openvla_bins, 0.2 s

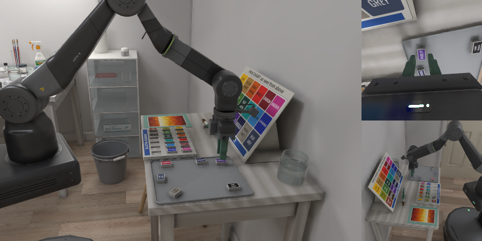R 131 104 916, -2 92 39, 7 39 -92, 28. Base. Camera 1292, 2 -92 -39

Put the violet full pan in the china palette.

128 132 130 128 128 128 66 128 128 128
